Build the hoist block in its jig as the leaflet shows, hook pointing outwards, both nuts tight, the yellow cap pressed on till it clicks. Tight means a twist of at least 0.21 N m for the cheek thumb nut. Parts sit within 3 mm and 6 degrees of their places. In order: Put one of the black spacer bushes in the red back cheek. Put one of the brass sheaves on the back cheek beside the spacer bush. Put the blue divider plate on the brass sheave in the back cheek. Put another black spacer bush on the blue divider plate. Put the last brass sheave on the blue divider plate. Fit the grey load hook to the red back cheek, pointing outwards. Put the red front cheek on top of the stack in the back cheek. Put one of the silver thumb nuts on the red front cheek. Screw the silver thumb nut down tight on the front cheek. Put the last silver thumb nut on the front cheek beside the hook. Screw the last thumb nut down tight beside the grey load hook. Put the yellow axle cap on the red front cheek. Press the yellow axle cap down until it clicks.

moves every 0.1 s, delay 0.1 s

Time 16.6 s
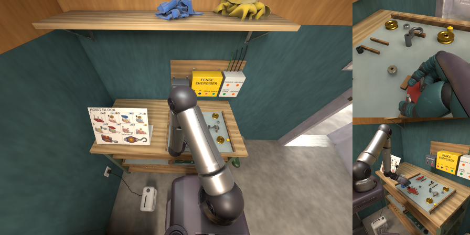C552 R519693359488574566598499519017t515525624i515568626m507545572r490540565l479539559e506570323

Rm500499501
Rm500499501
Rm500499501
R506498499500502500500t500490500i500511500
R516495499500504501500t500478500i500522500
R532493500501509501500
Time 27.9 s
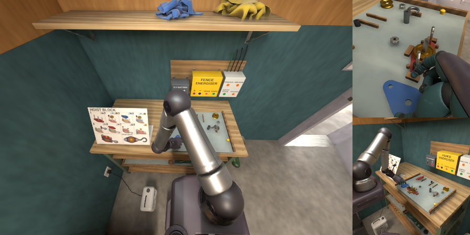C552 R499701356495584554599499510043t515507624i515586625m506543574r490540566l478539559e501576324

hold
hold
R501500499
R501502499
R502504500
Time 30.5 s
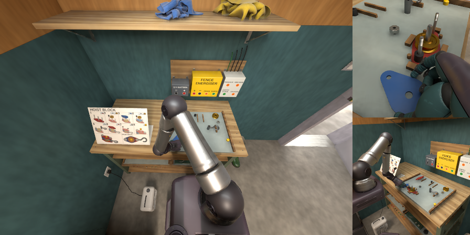C552 R499710356494584554599500510043t516507624i515587625m506543574r490540566l478539559e498585327

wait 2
R500500499t499509500i500492500
Rt499512500i500488500
R499500498t499502500i500499500
R500501498t500508500i501492500m500500499r500501498l501500499
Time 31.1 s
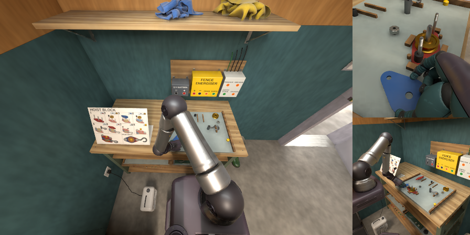C552 R499710356495584554599500510033t516514624i515580626m506543574r490540566l478539559e498584327

Rt500509499i501491499m500500498l501501498
R500501499t499510499i500489499m500500497r500500497
Rt499511499i500489499m500500497r500500497l500500498
Rt499512498i500488498m500500497l500500498
Rt500513498i501486498r500501498l500500498
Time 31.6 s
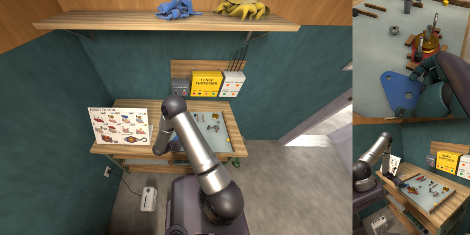C552 R499710356495584554599500510032t516514625i516580626m506543571r490540563l479540557e498584327

R501500499t500514498i501485498m500501498r500501498
Rt500516498i501484498m500501498l500501498
hold
Rt500518497i501482497r499500499
Rt500520497i501481497m500500499r499501499
Rt500521496i501480496r500501498l500500499
Rt500522496i502478496m500500499
hold
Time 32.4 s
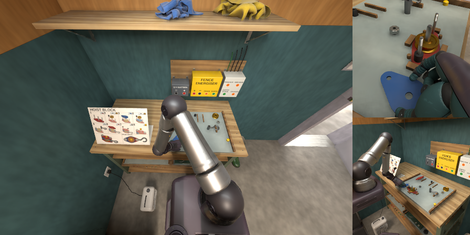C552 R499710356495584554599500510033t516514624i515579625m506544567r490542559l478541554e498584327

Rt501524495i503476495m500500498
R501498499t501525495i502475495r500500499l500500499
R501496499t501527494i502474494
R501494499
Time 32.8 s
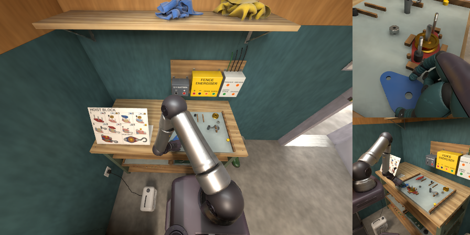C552 R499710356494584554599500510033t516514624i516579626m506544565r490542558l478541553e498584327

R501491499t501529493i502472493m500501499r499501499l500501499
R501489499t502530493i503471493
R501488499t502531492i503470492r500501499
R501488499
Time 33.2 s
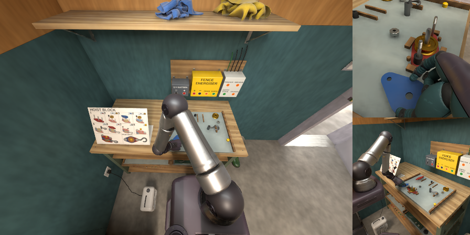C552 R499707356494584554599500510033t515514625i515579625m506545564r490543557l478542552e499582326

R501490499
hold
hold
hold
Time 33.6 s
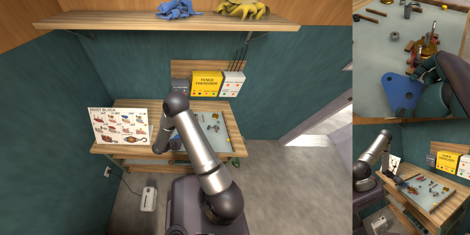C552 R499705356494584554599500510033t516514625i514579625m506545564r490543557l478542552e500580325

R502488499501498500500
R505477500501493500500
R515468501502480500500t502532492i504469492m500500499r499500499l500500499
R526466502504467500500
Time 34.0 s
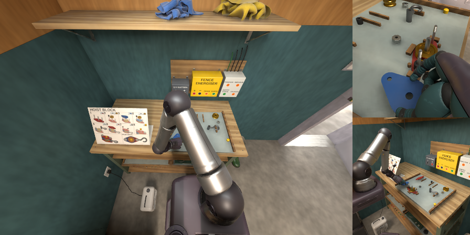C552 R499701356492584554599500515033t516514625i514579625m506545564r490543557l478542552e501577324

R532471502504459500500
R532478501504457501500
R530485501503458501500
R529490501503459502500
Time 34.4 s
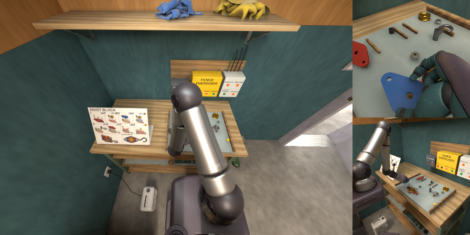C552 R508692358469581550584498555033t515514625i515579625m506545563r489543556l478542551e509566321

R528492501503460502500
R527494501503461503500
R527495502503461503500
R527496503503460504500
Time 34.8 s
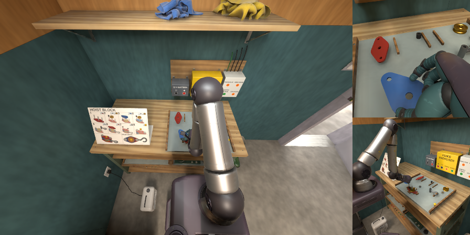C552 R515689358449579533552497585033t515514625i515579625m506545563r489543556l478542551e525564325

R528497504503460504500
R529498504502459504500
R531499505502457504500
R532501506502455504500e538517506
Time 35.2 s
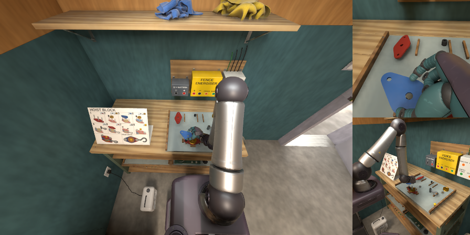C552 R523688359436576509510496599033t515514625i515579625m506545563r489543556l478542551e545565327

R530506505501460503500
R524511503500467502500
R515511500499478501500
hold
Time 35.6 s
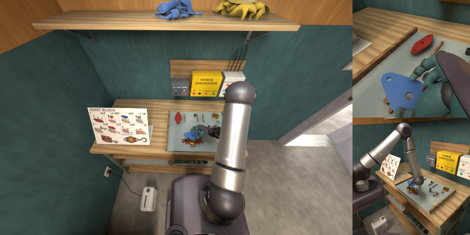C552 R531690359435574482468495595033t515514625i515579625m506545563r489543556l478542551e555571329

hold
hold
hold
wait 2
R500499500
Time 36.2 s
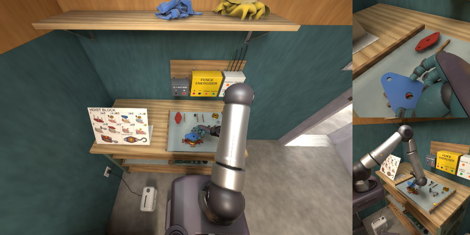C552 R532692359436574477462495592033t515514625i515579625m506545563r489543556l478542551e556574331

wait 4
R500500499500500501500
R500500500
R500501500
R500503500
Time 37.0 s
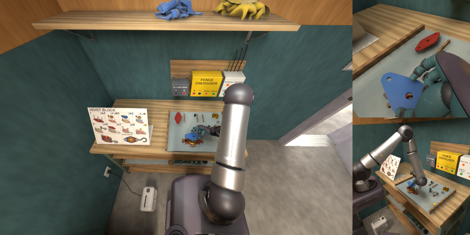C552 R532692360436573477462495592033t515514625i515579625m506545563r489543556l478542551e556574331

R500505499
R500506499
R501506499
R501504499
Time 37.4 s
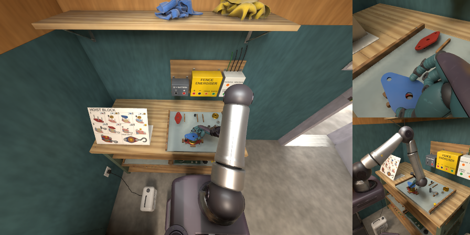C552 R532693360436573477462495592033t515514625i515579625m506545563r489543556l478542551e557576332

R500503499
R500502499
R499502499500500498500
R499501499500500496500
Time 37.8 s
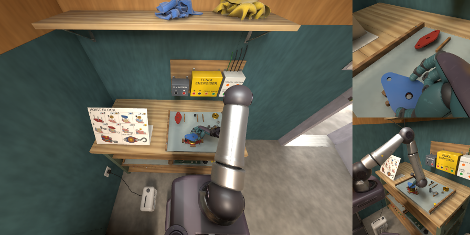C552 R532695360436573477462495592033t515514625i515579625m506545563r489543556l478542551e557577332

R499501499500500494500
R499501499500500494500
R499501499500500494500
R499502499500500494500
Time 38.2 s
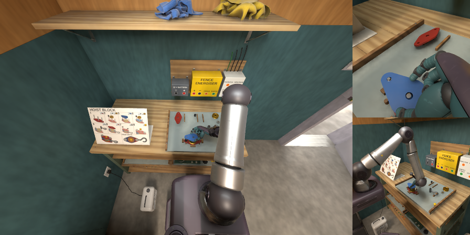C552 R532696360439576477462497592033t515514625i515579625m506545563r489543556l478542551e555576332

R499503499500500494500
R499504499
R500505499
R500505499
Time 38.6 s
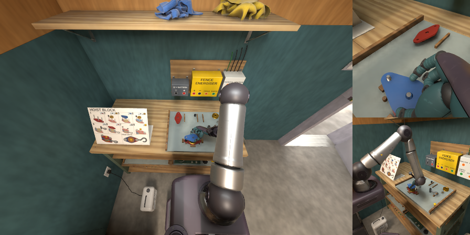C552 R532697360444580477462500592033t515514625i515579625m506545563r489543556l478542551e552574332

R501506499
R500506499
R500506499
R500506499
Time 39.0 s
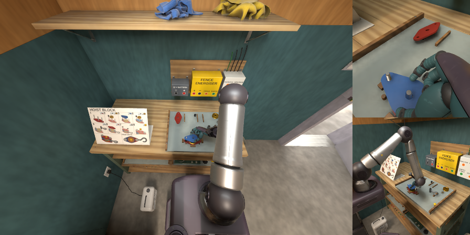C552 R532699360445580477462500592033t515514625i515579625m506545563r489543556l478542551e553576333

R501506499
R501506499
R500506499
R500506499
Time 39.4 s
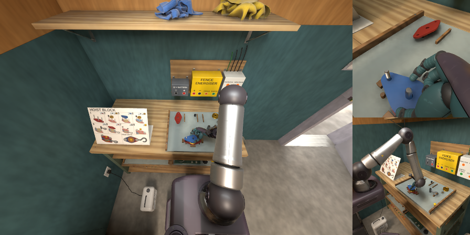C552 R532701360445580477462500592033t515514625i515579625m506545563r489543556l478542551e553578334

R500505499
R500505499
R500504499
hold
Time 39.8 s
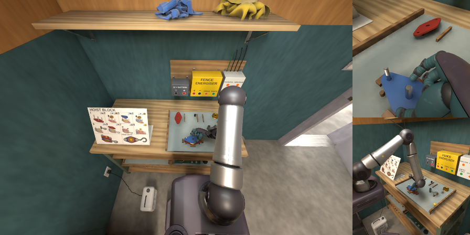C552 R532703360445580477462500592033t515514625i515579625m506545563r489543556l478542551e554580334

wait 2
Rt502529493i503472493r500500501l501500501
Rt501516498i502485498m500499504r501498503l501500503
R500499499t500501500i500499500m500499508r500499505l501499505
Rt499495500i499505500m500500508r500499505l500498504
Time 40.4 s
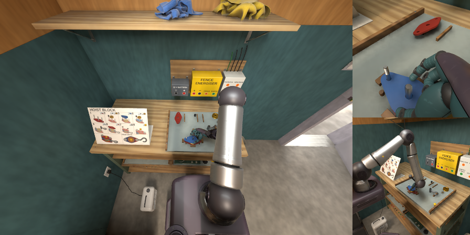C552 R532704360445580477462500592033t516514625i515579625m506545564r490542557l478542552e554580335

R500496499m500500506r500499504l500499503
R500494499t499494500i499506500m500499504r500500502
R500488499t500497500i500503500m500499503r500500502l501500502
R500482499t500499500i501500500r500500502
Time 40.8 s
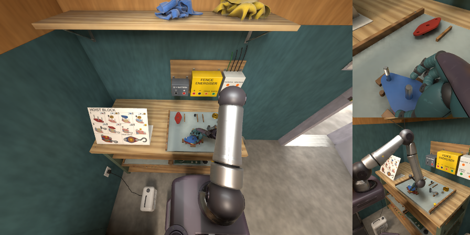C552 R532703360445580477462500592039t515510625i515584626m506544573r490541563l478540556e554579334

R500478499t500501500r500500502l500500502
R500477499i500499500r500500502
R501480499l500500501
R501484499r500499501l501499501
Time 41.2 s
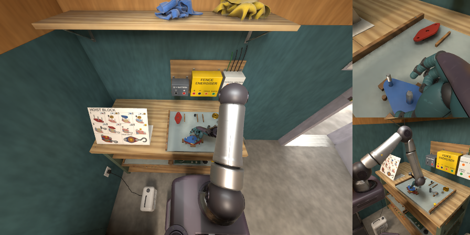C552 R532697360445580477462500592040t515509625i515584626m506543575r490541565l478540558e552574332

hold
hold
hold
hold
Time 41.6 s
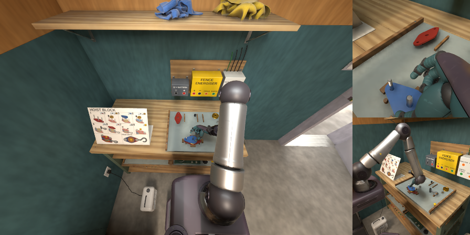C552 R532693360445580477462500592039t515510625i515584626m506543575r490540566l479539559e552571330

R503497512500503500500t500505500i500495500
R506496528500507500500t500511500i500489500
R510496549500511500500i500488500
R513498564500514500500t500509500i500495500
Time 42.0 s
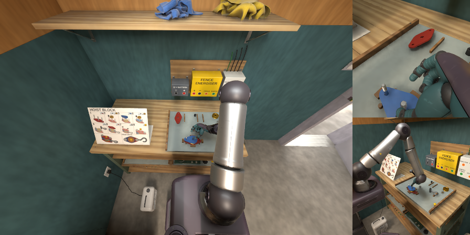C552 R533693365444580479466500594029t515516625i515577626m506543575r490540566l479539559e551571330

R515500575501516500500t500503500i500496500
R516502579501518499500t500499500i500499500
R516504581501519499500t501503499i501493499m500500499
R515505581501519499500t500502500i500499500m499500500
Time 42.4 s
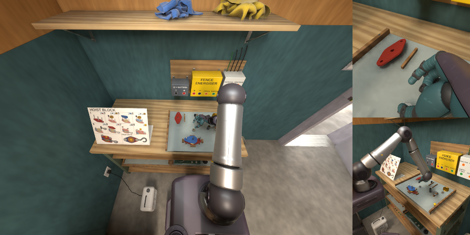C552 R537693389441580489482500598022t515521625i515572626m506543574r490540566l479539559e551576333

R515508581501518499500
R515511578501518499500
R513516563501515500500
R509519545501511500500m501500500
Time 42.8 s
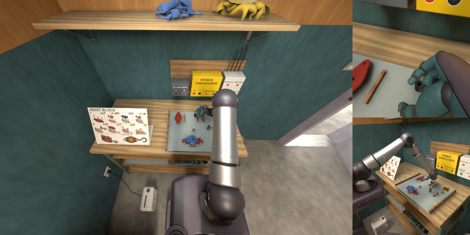C552 R542696415441581501502500600019t515523625i515571626m506543574r490540566l479539559e550586338

R505516525
hold
R501503503500502500500
hold
